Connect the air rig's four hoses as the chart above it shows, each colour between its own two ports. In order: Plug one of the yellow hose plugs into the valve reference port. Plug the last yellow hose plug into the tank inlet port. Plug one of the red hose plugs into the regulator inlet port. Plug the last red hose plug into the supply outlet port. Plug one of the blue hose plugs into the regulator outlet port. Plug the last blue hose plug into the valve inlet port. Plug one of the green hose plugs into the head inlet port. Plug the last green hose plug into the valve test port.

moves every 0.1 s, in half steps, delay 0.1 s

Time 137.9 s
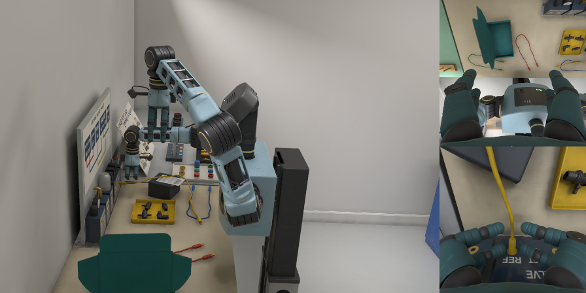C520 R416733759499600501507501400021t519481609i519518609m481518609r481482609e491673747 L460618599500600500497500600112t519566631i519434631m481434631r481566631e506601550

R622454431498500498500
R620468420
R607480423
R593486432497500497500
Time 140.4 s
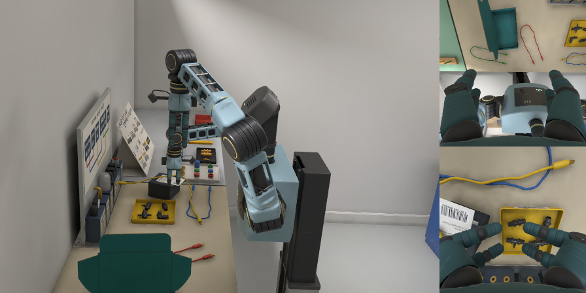C520 R464724732500600500507500400027t519479609i519521609m481521609r481479609e539660748 L477618592500600500497500600112t519566631i519434631m481434631r481566631e522601542

hold
hold
hold
hold
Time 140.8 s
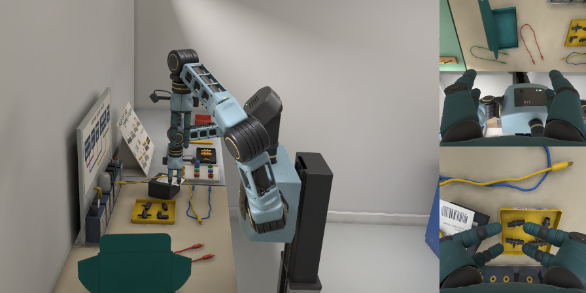C520 R464724732500600500507500400027t519479609i519521609m481521609r481479609e539661748 L477618592500600500497500600112t519566631i519434631m481434631r481566631e522601542

hold
hold
R510502492500488500500
R517508487500476500500
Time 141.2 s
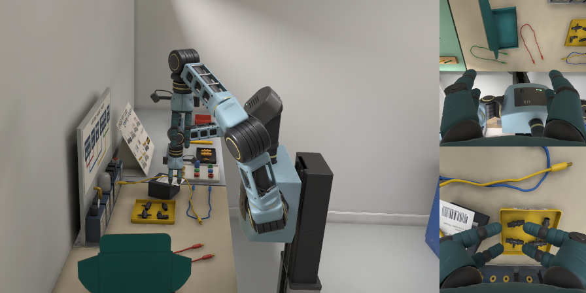C520 R465724732500600500507500400027t519479609i519521609m481521609r481479609e539660748 L478618591500600500497500600112t519566631i519434631m481434631r481566631e523601542

R529512478500458500500
R539514472500442500500
R547516463500428500500
R552518460500416500500
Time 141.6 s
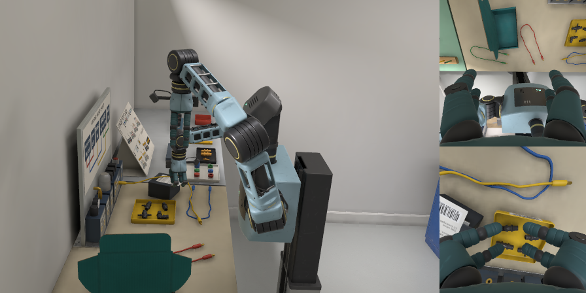C520 R469726729500600500532500405027t519479609i519521609m481521609r481479609e542659748 L477618592500600500497500600112t519566631i519434631m481434631r481566631e522601542

R556522459500410500500
R556522459500408500500
R556522459498406500500
R556522459498406500500
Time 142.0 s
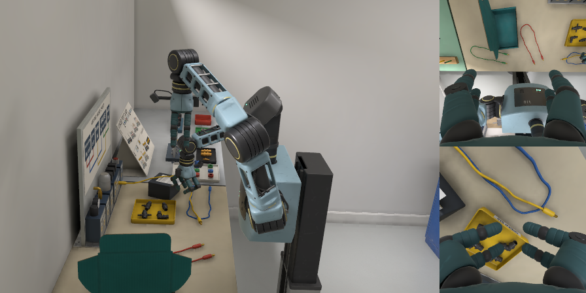C520 R477729723500600501569501428027t519479609i519521609m481521609r481479609e547656747 L477618591500600500497500600112t519566631i519434631m481434631r481566631e522601542

R556522459498406500500e528488494
R554524459500408500500e524490495
R551526462500412500500e519492496
R544530467500418500500
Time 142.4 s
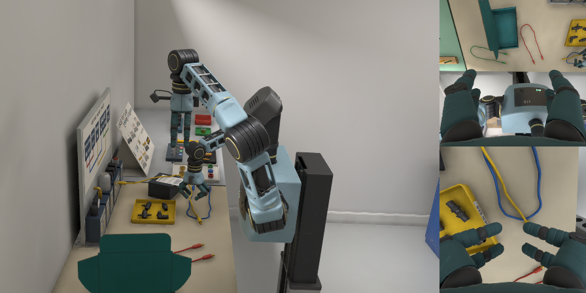C520 R485733717500600500596500473027t519479609i519521609m481521609r481479609e552653746 L477618591500600500497500600112t519566631i519434631m481434631r481566631e522601542

R534538475500428500500
R525544481500440500500
R517546487500460500500
R510542492
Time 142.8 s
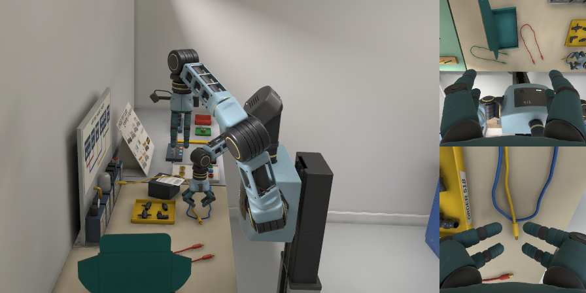C520 R491739712500600500599500516027t519479609i519521609m481521609r481479609e552652746 L477618591500600500497500600112t519566631i519434631m481434631r481566631e522601542

R505528497500492500500
R505514497
hold
hold
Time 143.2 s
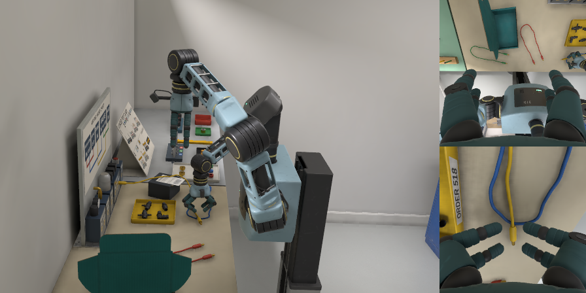C520 R492745711500600500597500526027t519479609i519521609m481521609r481479609e550654746 L477618591500600500497500600112t519566631i519434631m481434631r481566631e522601542

hold
R502512500500498500500t500501500i500499500m500499500r500501500
R502524502t500505497i500493496m500493496r500507496
R501536504t500503500i500497500m500497500r500503500
R501538504500498500500t500506497i500490495m500491495r500509495
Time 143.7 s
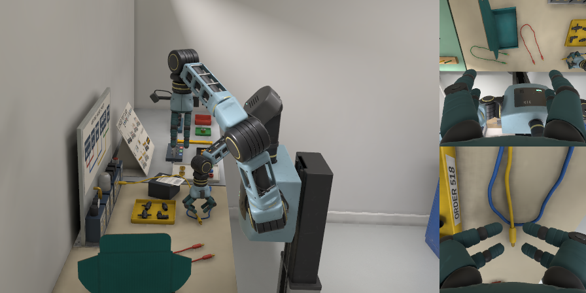C520 R493747712500600500596500526023t519480608i519520608m481520608r481480608e549654747 L477618591500600500497500600112t519566631i519434631m481434631r481566631e522601542

R504534501t500499501i500501501m500501501r500499501
R504528501i500502502m500502502r500498502
R506518499t500498502
R508510500
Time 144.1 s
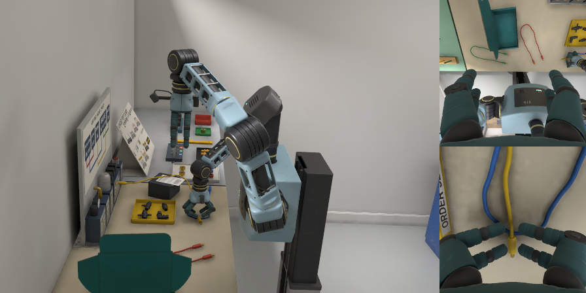C520 R492752712500600500596500527016t519483607i519515607m481515607r481485607e546656747 L477618592500600500497500600112t519566631i519434631m481434631r481566631e522601542

R508504500
R508504500t500505500i500495500m500495500r500505500
R506508499
R506512499t500505500i500495500m500495500r500505500
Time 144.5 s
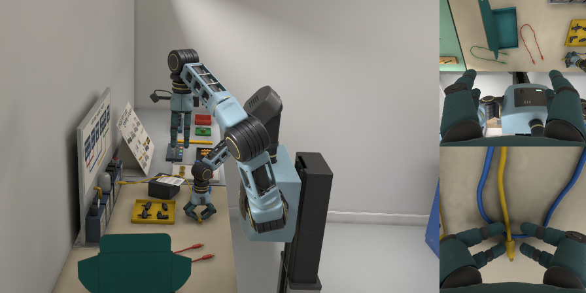C520 R493755713500600500596500527018t519483609i519517609m481517609r481483609e546656747 L477618591500600500497500600112t519566631i519434631m481434631r481566631e522601542

Rt500505500i500495500m500495500r500499500
Rt500505500i500495500m500500501
Rt500505500i500495500m500501500
R502502498t500504500i500495500
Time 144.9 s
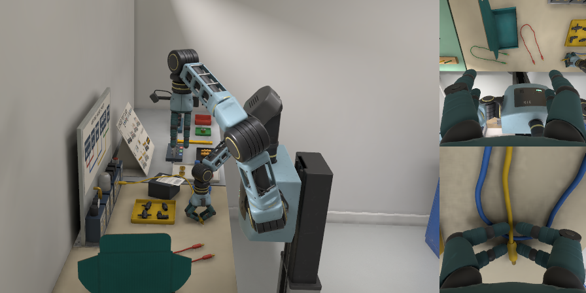C520 R494756713500600500596500527005t519489609i519511609m481512609r481484609e545656747 L477618591500600500497500600112t519566631i519434631m481434631r481566631e522601542

Rt500504501i500495500m500501500
Rt500499500
Rt500507495i500489491m500489493r500511493
Rt500513487i500480479m500479482r500521482
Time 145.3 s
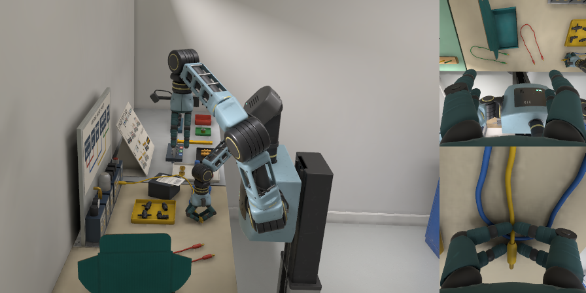C520 R494756713500600500596500527000t519492610i519508610m481514609r481484609e545656747 L477618591500600500497500600112t519566631i519434631m481434631r481566631e522601542

Rt500518482i500476470m500476473r500525474
Rm500477475r500524475
Rt500516484i500477473
Rt500516484
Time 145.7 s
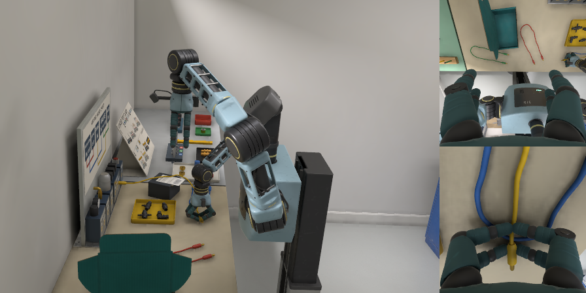C520 R494756713500600500596500527000t519493608i519507608m481510607r481487607e545657747 L477618591500600500497500600112t519566631i519434631m481434631r481566631e522601542

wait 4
R500500498
hold
hold
hold
R500480498
R500458498500504500500
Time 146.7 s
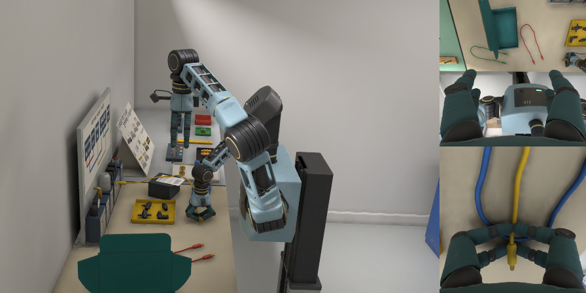C520 R494756713500600500596500527000t519493608i519507608m481510607r481487607e545657747 L477618591500600500497500600112t519566631i519434631m481434631r481566631e522601542

R494426499500514500500e536478494
R486402499500526500500e541482491
R471380500500542500500
R459366499500552500500
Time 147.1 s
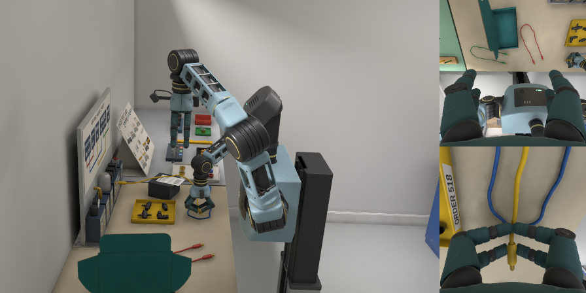C520 R492744713500600500598500518000t519493608i519507608m481510607r481487607e550654746 L477618591500600500497500600112t519566631i519434631m481434631r481566631e522601542

R451356499500560500500
R447352499500562500500
R446350496500564500500
R446352496500564500500
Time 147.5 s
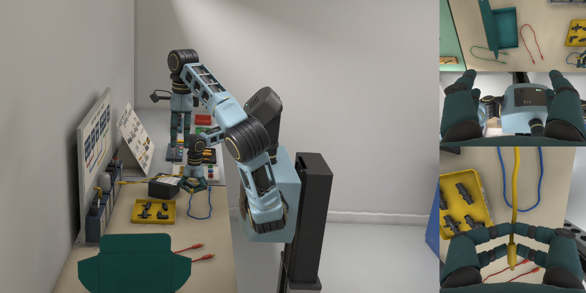C520 R484721713499600500599501485000t519493608i519507608m481510607r481487607e552653746 L477618591500600500497500600112t519566631i519434631m481434631r481566631e522601543

R435356496500564500500
R423370497500566500500
R400414497500568500500
R382468497498568500500
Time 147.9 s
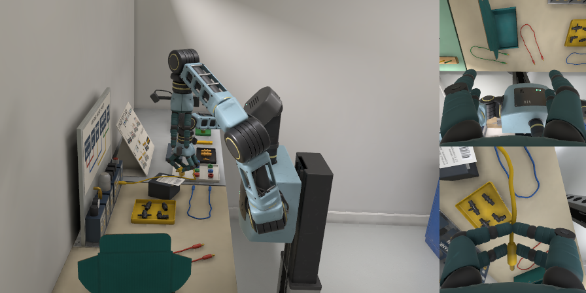C520 R473699713499600500587501451000t519493608i519506608m481510607r481487607e542658748 L477618591500600500497500600112t519566631i519434631m481434631r481566631e522601542

R378532496500568500500
R386578495500566500500i500477473e399546476
R397608494502566500500e420542474
R405620495502566500500
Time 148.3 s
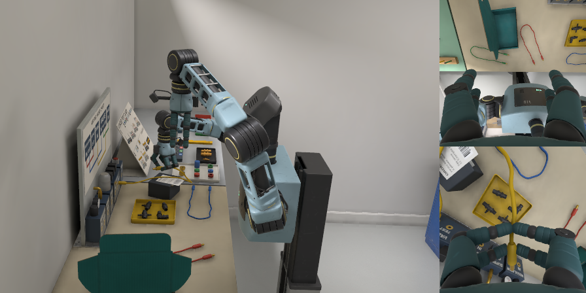C520 R453704713501600499563499422000t519493608i519506608m481510607r481487607e522666745 L477618591500600500497500600112t519566631i519434631m481434631r481566631e522601542

R407624496502566502500
R409626496502564502500
R413624497503560503500
R421618497503554503500
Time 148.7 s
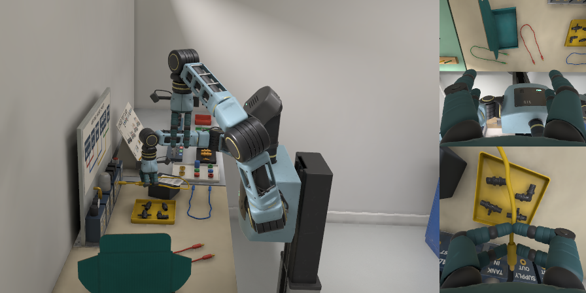C520 R437724712501600499531499405000t519493608i519506608m481510607r481487607e510674740 L477618591500600500497500600112t519566631i519434631m481434631r481566631e523601542

R433604496503544503500
R446588496502534502500
R456566496502522502500
R464548496
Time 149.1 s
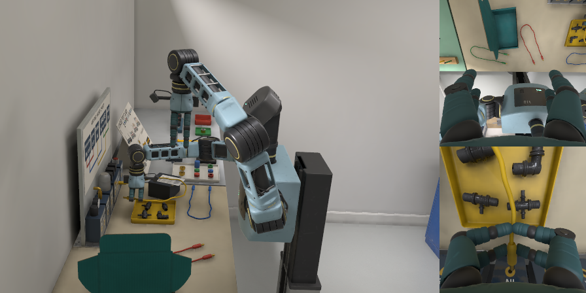C520 R427739712501600500509500400000t519493608i519506608m481510607r481487607e501681733 L477618591500600500497500600112t519566631i519434631m481434631r481566631e523601542

R478530497
R488514497502502502500
hold
hold
